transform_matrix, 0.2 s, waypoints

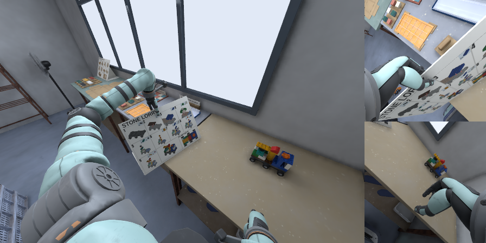R 281 -21 126, 0 0 -100, 100 1 0, 18, tips 13 18 105, 13 61 106, 5 36 62. L 426 537 238, -8 -49 -87, -14 -86 50, 0, tips 14 -30 104, 21 -40 105, 4 -42 104. Base. Head 40 35. Camera 105 60 622, 58 52 -63, 64 -77 -5
right matrix: -0.007 1.000 0.001 0.281 1.000 0.007 -0.001 -0.021 -0.001 0.001 -1.000 0.126; gripper: 0.018; thumb: 0.013 0.018 0.105; index: 0.013 0.061 0.106; middle: 0.005 0.036 0.062
left matrix: 0.987 -0.141 -0.083 0.426 -0.164 -0.857 -0.488 0.537 -0.003 0.495 -0.869 0.238; gripper: 0.000; thumb: 0.014 -0.030 0.104; index: 0.021 -0.040 0.105; middle: 0.004 -0.042 0.104
base: 0.000 0.000 0.000
head: 0.698 0.612

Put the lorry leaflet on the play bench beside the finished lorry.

left matrix: 0.987 -0.141 -0.083 0.425 -0.164 -0.863 -0.479 0.536 -0.005 0.486 -0.874 0.239; thumb: 0.015 -0.050 0.097; index: 0.017 -0.029 0.100; middle: 0.003 -0.039 0.103
